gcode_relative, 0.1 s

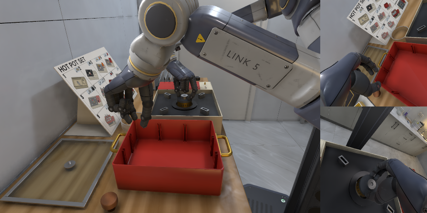R 402 71 108, -1 1 -100, -98 18 1, 37, tips 15 20 125, 24 74 126, 6 71 125, -10 40 66, -21 39 59. L 382 431 192, 0 0 -100, -97 26 0, 24, tips 15 -27 124, 24 -66 125, 7 -66 125, -10 -40 66, -21 -39 60. Base. Camera 161 735 399, 42 -80 -43, -89 -45 -5

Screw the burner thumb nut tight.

T1 G91 G1 X0.0 Y0.0 Z0.0 A0.0 B0.0 C0.0 S31.2
T1 M100 (index) 0.1 1.5 0.0
T2 G91 G1 X0.0 Y0.0 Z0.0 A0.0 B0.0 C0.0 S24.3
